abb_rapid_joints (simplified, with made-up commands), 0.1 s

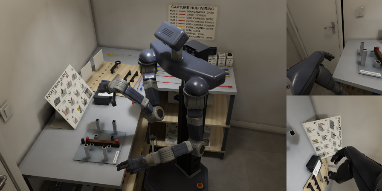R joints -58 51 45 114 -107 -95 -20, 353 -290 273, -43 -58 -69, 73 -68 11, 28, tips 15 25 125, 24 68 126, 6 69 126, -10 40 65, -21 39 59. L joints 52 17 -36 105 56 -74 -8, 502 175 118, 15 -58 -80, -95 15 -28, 96, tips 15 12 123, 23 -106 124, 6 -106 125, -10 -40 66, -21 -39 60. Torso joints 559. Base. Camera 925 1011 1260, -44 -67 -60, -82 57 -5
T_ROB_R: MoveAbsJ [-58.4,51.2,44.7,114.2,-107.3,-95.0,-20.2], v10, fine, tool0;
T_ROB_R: g_MoveTo 28.3;
T_ROB_R: Set_thumb [14.9,25.0,124.5];
T_ROB_R: Set_index [23.9,68.0,125.8];
T_ROB_R: Set_middle [6.5,68.6,125.8];
T_ROB_R: Set_ring [-9.6,39.8,65.5];
T_ROB_R: Set_little [-21.1,39.1,59.4];
T_ROB_L: MoveAbsJ [51.8,16.9,-35.9,104.8,55.9,-74.1,-8.3], v10, fine, tool0;
T_ROB_L: g_MoveTo 96.0;
T_ROB_L: Set_thumb [15.1,12.3,123.0];
T_ROB_L: Set_index [23.2,-105.6,124.3];
T_ROB_L: Set_middle [6.0,-106.2,125.3];
T_ROB_L: Set_ring [-9.7,-40.4,66.3];
T_ROB_L: Set_little [-21.0,-38.8,60.0];
Set_torso [558.6];
Set_base [0.0,0.0,0.0];

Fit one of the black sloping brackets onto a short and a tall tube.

T_ROB_R: MoveAbsJ [-52.5,49.8,43.0,114.2,-102.6,-94.7,-20.6], v300, fine, tool0;
T_ROB_R: g_MoveTo 27.9;
T_ROB_R: Set_thumb [15.0,25.0,124.6];
T_ROB_R: Set_index [23.4,67.6,125.2];
T_ROB_R: Set_middle [6.5,68.5,125.8];
T_ROB_R: Set_ring [-9.7,39.8,65.6];
T_ROB_R: Set_little [-21.2,39.4,59.0];
T_ROB_L: MoveAbsJ [51.8,16.9,-35.9,104.9,55.9,-74.1,-8.2], v10, fine, tool0;
T_ROB_L: Set_thumb [15.0,12.0,123.1];
T_ROB_L: Set_index [22.6,-105.7,124.2];
T_ROB_L: Set_middle [5.5,-106.2,125.3];
T_ROB_L: Set_ring [-9.8,-40.6,66.2];
T_ROB_L: Set_little [-21.4,-39.0,60.6];
Set_base [0.1,0.0,0.0];
